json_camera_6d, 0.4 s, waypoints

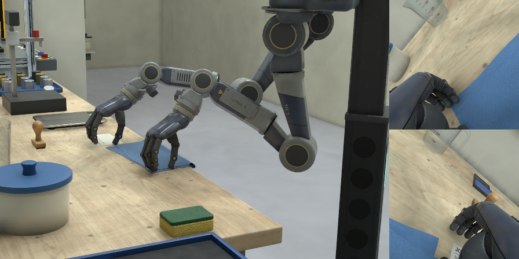R -262 30 1856, -17 97 16, -88 -7 -46, 46, tips 16 17 124, 21 77 125, 4 77 125, -13 78 122, -27 80 109. L -86 91 1639, 1 99 14, 92 -6 38, 36, tips 15 -21 124, 21 -72 125, 4 -73 125, -12 -74 122, -28 -76 109. Camera 1401, 1 -97 -24
{"right": {"position": [-0.262, 0.030, 1.856], "rotation": [0.438, 0.221, -0.871, -0.883, -0.074, -0.463], "gripper": 0.046, "thumb": [0.016, 0.017, 0.124], "index": [0.021, 0.077, 0.125], "middle": [0.004, 0.077, 0.125], "ring": [-0.013, 0.078, 0.122], "little": [-0.027, 0.080, 0.109]}, "left": {"position": [-0.086, 0.091, 1.639], "rotation": [-0.386, -0.123, 0.914, 0.922, -0.065, 0.381], "gripper": 0.036, "thumb": [0.015, -0.021, 0.124], "index": [0.021, -0.072, 0.125], "middle": [0.004, -0.073, 0.125], "ring": [-0.012, -0.074, 0.122], "little": [-0.028, -0.076, 0.109]}}

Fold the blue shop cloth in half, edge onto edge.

{"right": {"position": [-0.262, 0.024, 1.855], "rotation": [0.431, 0.222, -0.875, -0.886, -0.079, -0.457], "gripper": 0.047, "thumb": [0.014, 0.016, 0.125], "index": [0.021, 0.078, 0.126], "middle": [0.004, 0.077, 0.125], "ring": [-0.013, 0.078, 0.122], "little": [-0.027, 0.081, 0.109]}, "left": {"position": [-0.086, 0.093, 1.640], "rotation": [-0.380, -0.122, 0.917, 0.925, -0.068, 0.375], "gripper": 0.040, "thumb": [0.015, -0.020, 0.124], "index": [0.021, -0.076, 0.126], "middle": [0.004, -0.073, 0.125], "ring": [-0.012, -0.074, 0.122], "little": [-0.028, -0.076, 0.109]}}
